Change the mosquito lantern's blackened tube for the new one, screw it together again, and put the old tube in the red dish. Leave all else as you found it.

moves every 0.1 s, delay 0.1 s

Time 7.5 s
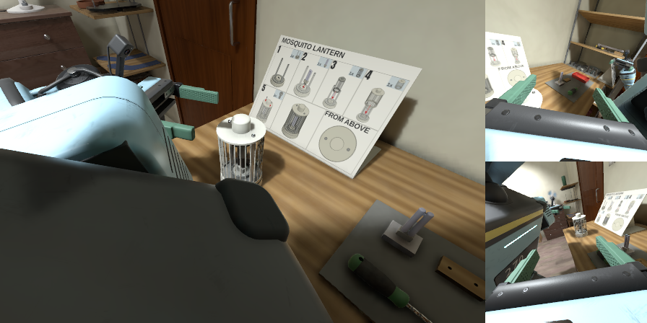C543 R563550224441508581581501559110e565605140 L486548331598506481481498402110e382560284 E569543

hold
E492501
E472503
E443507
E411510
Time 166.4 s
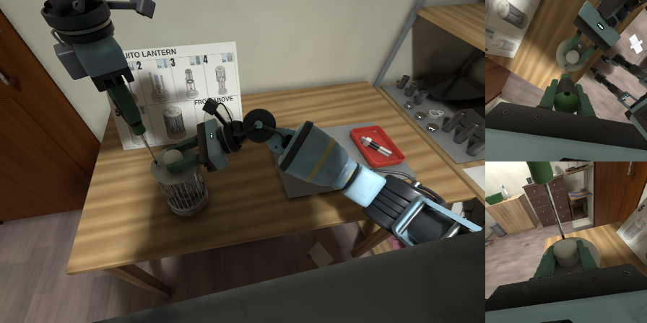C553 R459600325407531480480500598040e576597297 L452564324501600501574500433032e398515269 E488552

L500501500501447500500
L500500500500447500500
L500500500500447500500
L501500501500446500500
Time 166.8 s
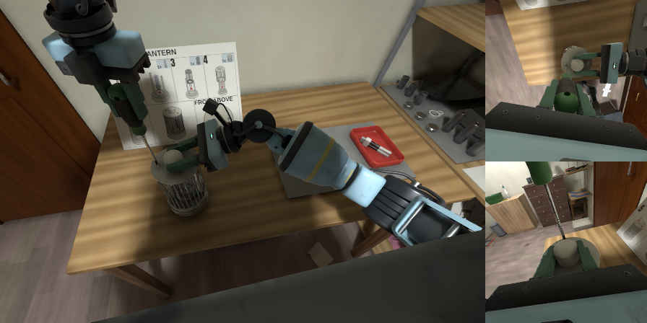C553 R459600325407531481480500598040e576597297 L453564324500600501600500508032e399512268 E488552

L501500501500446500500
L500500501500446500500
L500500501501446500500
L500501501501448500500
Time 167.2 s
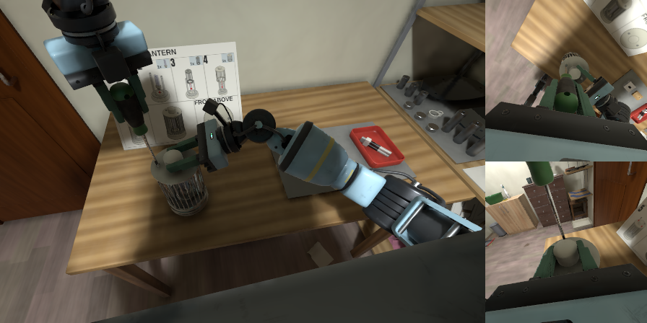C553 R459600325407531481480500598040e576597297 L453564324499600501561500579032e401508267 E488552

L500504500500467500500
L500507500500490500500
L500506500499519500500e499502500
L500504500499543500500
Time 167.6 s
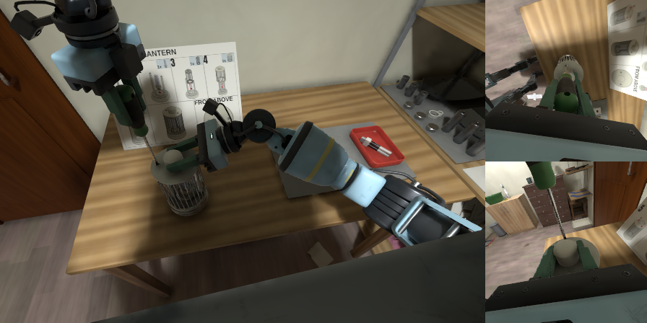C553 R459600325407531481480500598040e576597297 L453565324498600501531499595032e402507268 E488552

L500504499499553500500
L499504499499555499500
L499504499499555499500
L500504499499555499500
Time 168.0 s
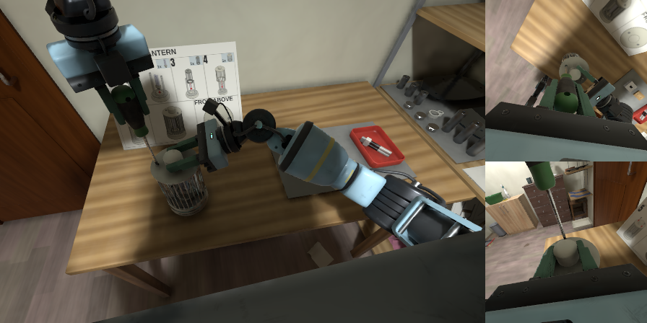C553 R459600325407531481480500598040e576597297 L453565324499600502589500546032e399512268 E488552

L500504499499555500500e495510501
L500504500499554499500e497505500
L499504500499554499500e496506500
L499504500499554499500e496508501
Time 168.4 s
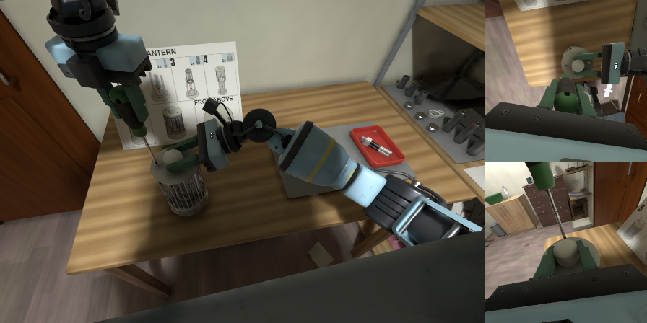C553 R459600325407531481480500598040e576596297 L452565324500600502594501467032e398514268 E488552

L500504500499555499500
L500503500498556500500
L500503500498556500500
L499503500499555499500
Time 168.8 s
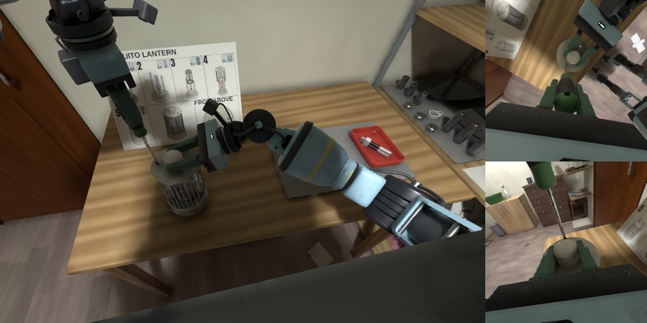C553 R459600325407531481480500598040e576597297 L452566324501600501539501408032e397519270 E488552

L499503500498555499500e499509503
L500503500498555500500
L501503500499556500500
L500503500499556500500
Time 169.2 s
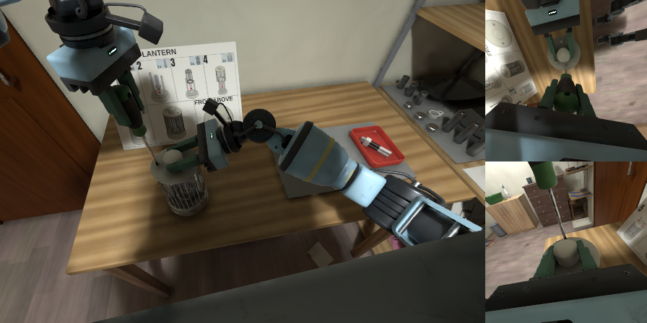C553 R459600325407531481480500598040e576597297 L452565324501600500458501409032e397522271 E488552

L500503501498555500500e502506503
L500503501498555500500
L501503500499556500500
L501503500499554500500
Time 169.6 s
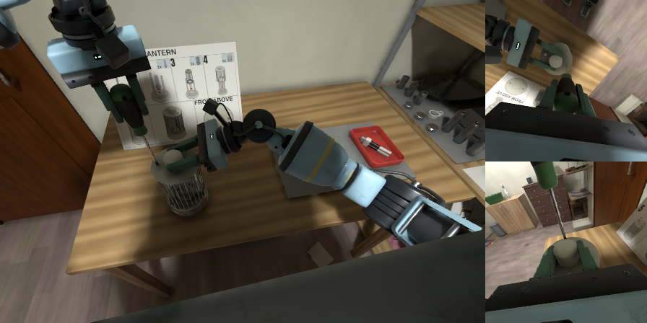C553 R459600325407531481480500598040e576597297 L452566325501600499405500470032e398525272 E488552

L500503500499537500500
L500503500499514500500
hold
hold
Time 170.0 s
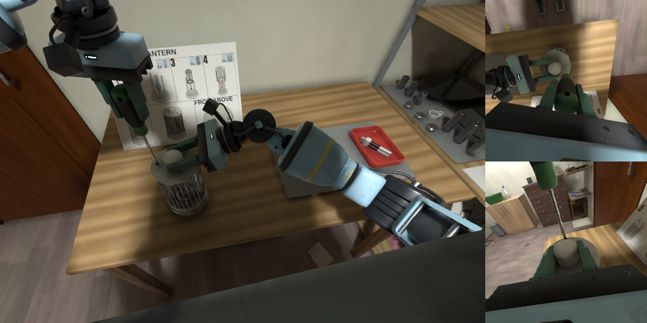C553 R459600325407531481480500598040e576597297 L452566325500600499401500512032e398526273 E488552

L499498500499494500500
L499493500499485500500
L499493500500469500500e499492497
L500497500500453500500e498492496
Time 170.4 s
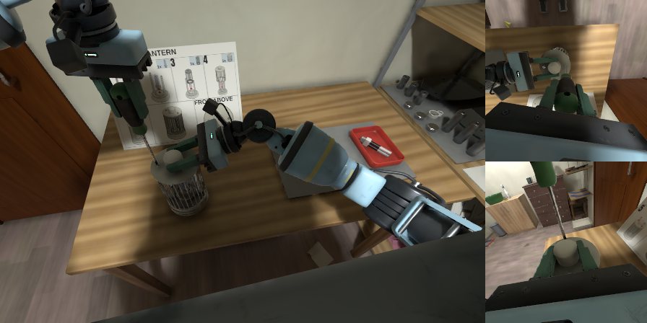C553 R459600325407531480480500598040e576597297 L452564325500600498400500495032e398524272 E488552

L499500499500447500500
L499500500501446500500
L500501499501446500500e498493497
L500500499500446499500
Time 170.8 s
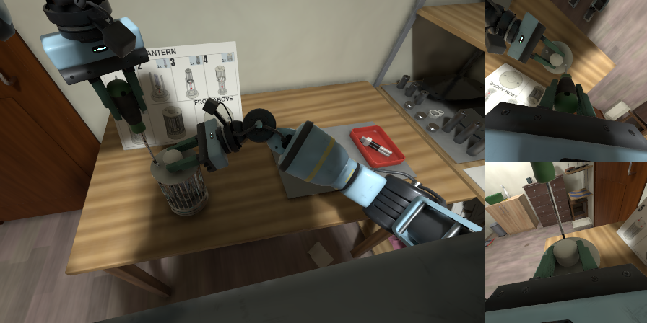C553 R459600325407531480480500598040e576596297 L452564324501600499435500424032e398521271 E488552

L500500499500445499500
L500500500500446500500e500490496
L500500500500446500500
L501500499501446500500
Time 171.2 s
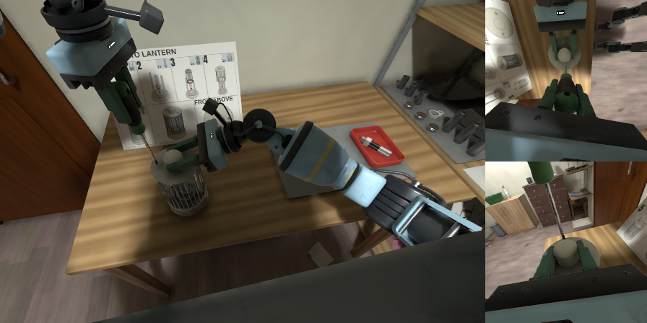C553 R459600325407531480480500598040e576597297 L452564324502600500512500401032e397517269 E488552

L501500499500446500500
L501500500500446500500e502490497
L501500500500445500500
L500500500500445500500
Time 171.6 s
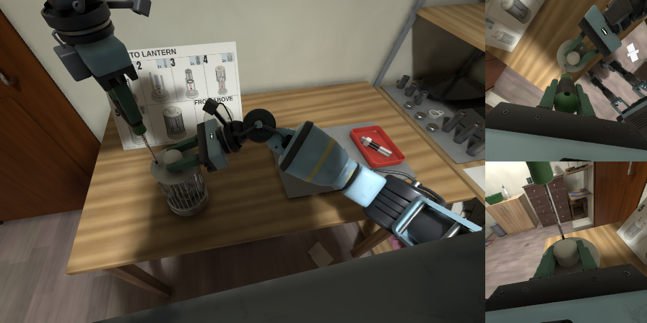C553 R459600325407531480480500598040e576597297 L452564324501600501582500442032e398514268 E488552

L500501500500446500500
L500500501500446500500e505489498
L501500501500446501500
L501500501500445501500
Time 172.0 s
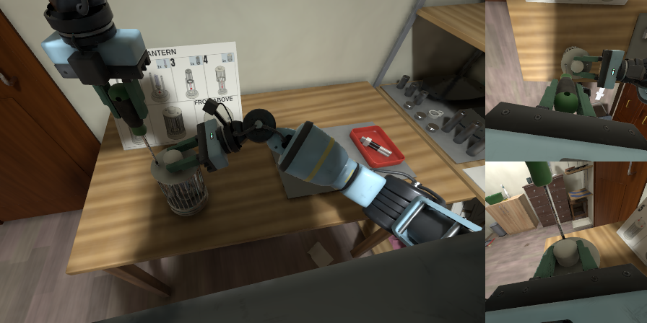C553 R459600325407531480480500598040e576597297 L453564324500600501598500522032e400509267 E488552

L500500501501446500500e506489498
L499500501501446500500
L500500500500445500500
L500501501500450500500e507489498
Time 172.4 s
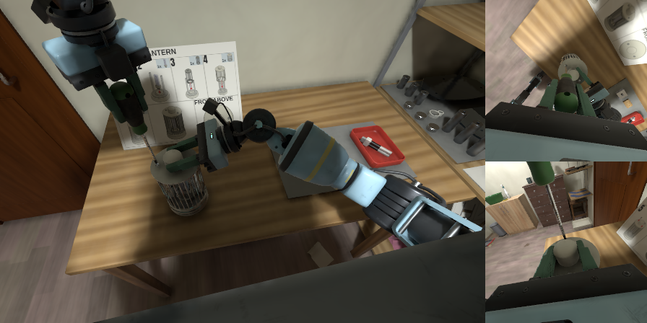C553 R459600325407531480480500598040e576596297 L453564324499600501549500587032e402505266 E488552

L500505501500469500500
L500507500500493500500
L500506499500521500500
L500504499499544500500
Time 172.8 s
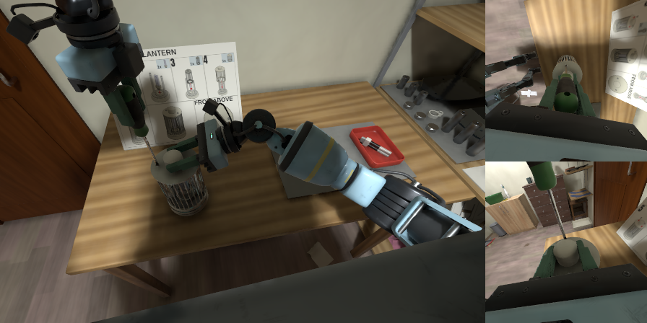C553 R459600325407531481480500598040e576597297 L453566325498600501520499598032e403504267 E488552

L499504500499553500500
L499504499499555500500
L499504499499556499500e493511501
L499504499499556499500
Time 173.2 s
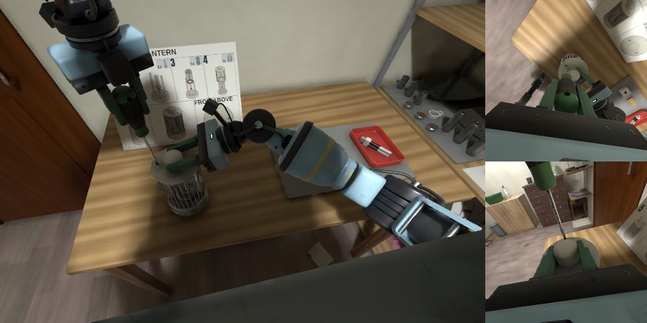C553 R459600325407531481480500598040e576597297 L453566324499600502583500555032e400509267 E488552

L500504500499556500500
L500504500499556500500
L499504500499555499500
L499503500499555499500e496510502
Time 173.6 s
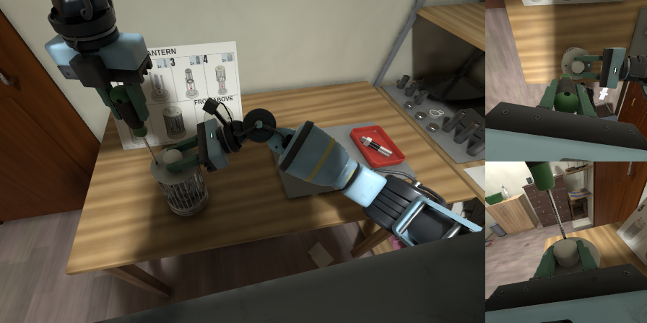C553 R459600325407531481480500598040e576596297 L453565324500600502597501475032e398514268 E488552

L500503500499555499500
L500503500499556499500
L500503500499556499500
L500503500499556499500e498508502
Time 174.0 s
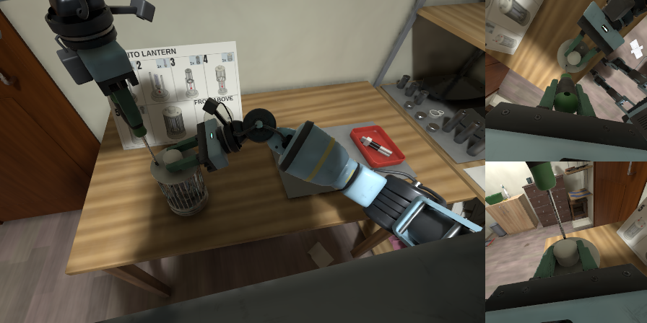C553 R459600325407531481480500598040e576596297 L452565324501600501546501411032e397517269 E488552

L500503501498555499500
L500503501498555499500
L500503500499555500500
L500503500499555500500
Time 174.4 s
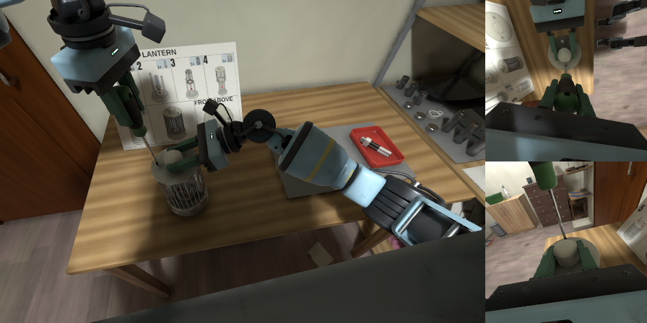C553 R459600325407531480480500598040e576597297 L452566325501600500466500406032e397521271 E488552

L500503501498556500500e501508503
L501503501499555500500
L501503500499555500500
L500503500499552500500
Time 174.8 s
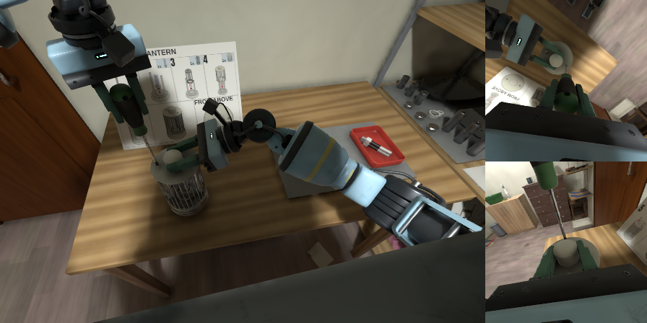C553 R459600325407531481480500598040e576596297 L452566325500600499407500462032e398524272 E488552

L500503501499532500500
L500503500499512500500
hold
hold
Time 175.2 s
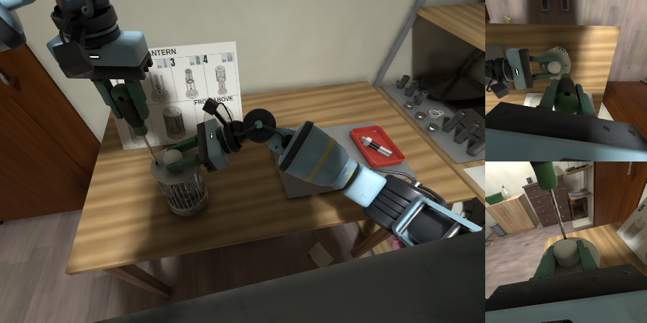C553 R459600325407531481480500598040e576596297 L452566325500600499400500501032e398525273 E488552

L499498500499493499500e500496499
L499493500499484499500
L499493500500468500500
L499497500500453500500
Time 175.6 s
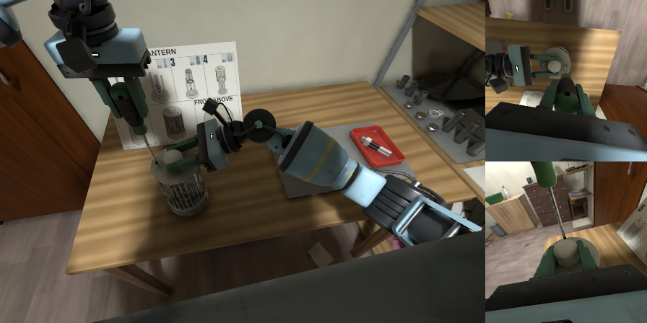C553 R459600325407531480480500598040e576597297 L452564325501600498402500482032e398523272 E488552

L499500499500447500500e497491496
L499500499500447500500
L500500499501446500500
L500500499501446500500
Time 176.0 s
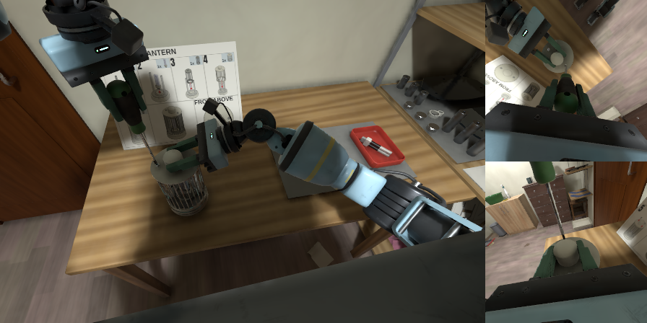C553 R459600325407531480480500598040e576596297 L452564324501600499444500417032e398520270 E488552

L500500500500446499500
L501500500500446499500e500490496
L501500499500445500500
L501500499500446500500
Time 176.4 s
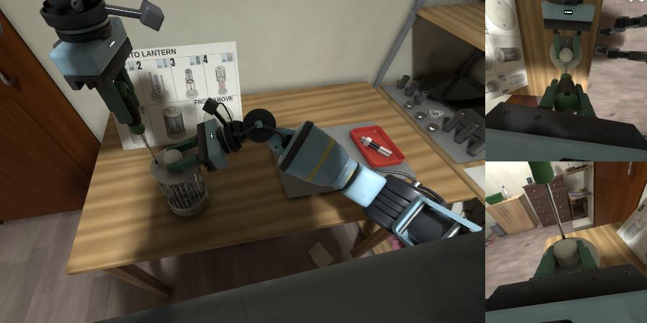C553 R459600325407531480480500598040e576596297 L452564324502600500524500403032e397516269 E488552

L500501500500446500500
L500500500500446500500
L501500500500446500500e503489497
L501500500500446500500
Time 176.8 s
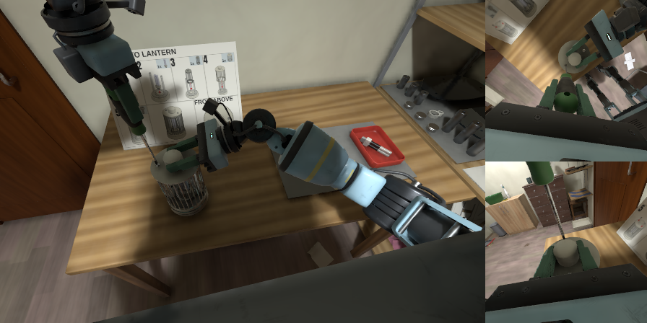C553 R459600325407531480480500598040e576596297 L452564324501600501588499453032e398513268 E488552

L501500500500446501500
L501500501500445500500e507487498
L500500501501445500500
L500500501501446500500
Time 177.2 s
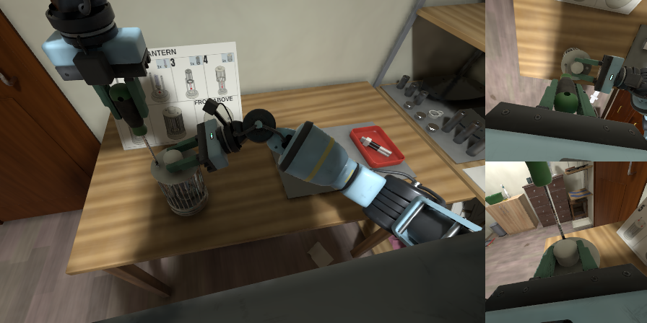C553 R459600325407531480480500598040e576597297 L453564324500600502594499534032e400508267 E488552

L500500501500446500500
L500500501499446500500
L500500501500446500500
L500501501500450500500e508488497
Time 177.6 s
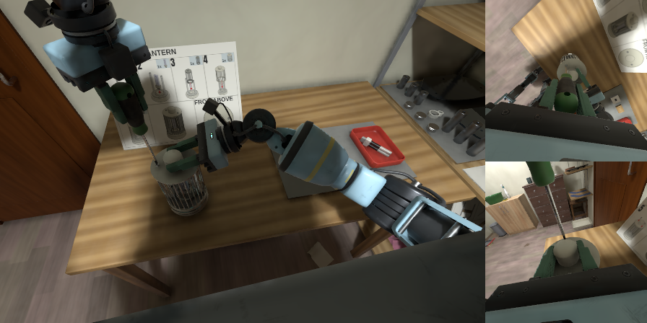C553 R459600325407531480480500598040e576597297 L453564324499600500538500593032e403504266 E488552

L499504501500469500500
L499507500500493500500
L500506499500522500500
L500504499500544500500
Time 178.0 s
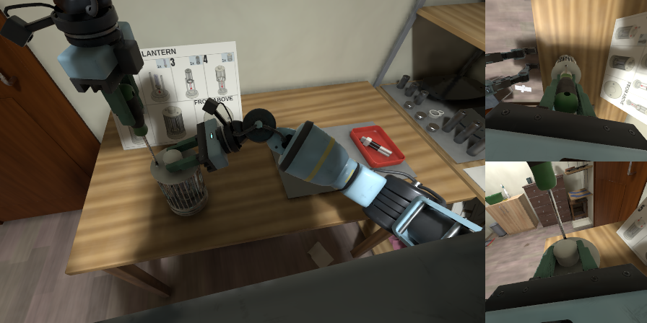C553 R459600325407531481480500598040e576596297 L453565325499600501508500600032e404503266 E488552

L500504499499553500500
L500504500499555500500
L500504499499555500500
L500504499499556499500e493510501
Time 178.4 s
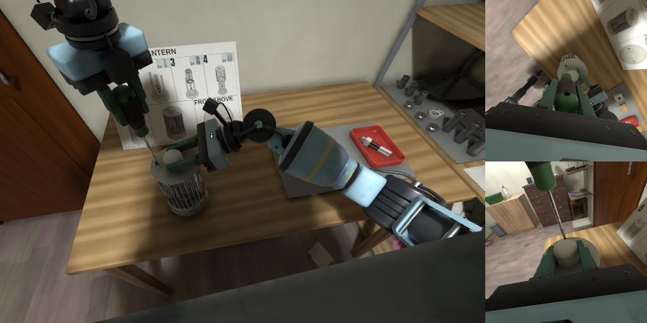C553 R459600325407531481480500598040e576596297 L453565324498600501576500565032e401508267 E488552

L499504499499556499500
L500503500499556499500
L500503500499556499500
L500503500499555499500
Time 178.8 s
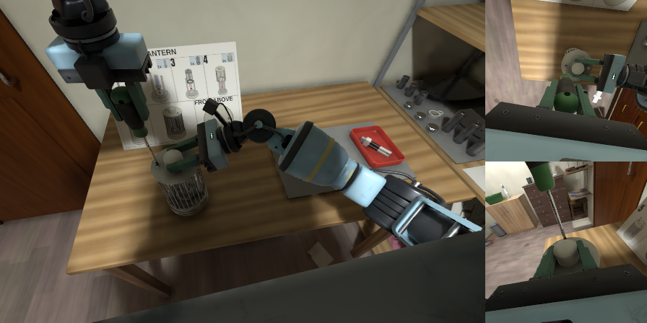C553 R459600325407531481480500598040e576597297 L453566324500600502599501487032e399512268 E488552

L499503500499555499500e495512502
L499503500499556499500
L500503500499556499500
L500503500499555499500e498508502
